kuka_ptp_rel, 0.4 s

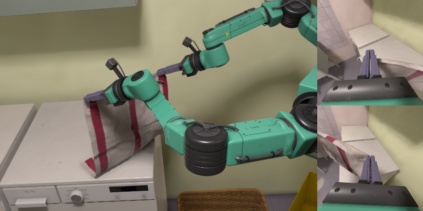R joints 119 16 -118 83 -130 37 83, 648 42 1189, 88 29 -39, 31 -95 0, 2. L joints 108 64 -114 98 32 -45 -102, 681 348 1232, 90 19 -40, 21 -98 0, 2. Torso joints 859. Camera -108 875 1799, 57 -60 -56, -76 -64 -8

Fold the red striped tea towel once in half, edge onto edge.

R: PTP_REL {A1 -1.88, A2 0.63, A3 0.31, A4 12.46, A5 -6.55, A6 8.77, A7 10.01}
R: GRIP(3.0)
L: PTP_REL {A1 -2.77, A2 11.44, A3 -1.70, A4 13.20, A5 -4.70, A6 -1.85, A7 1.32}
L: GRIP(0.0)
SET_torso({t1 -1.1})
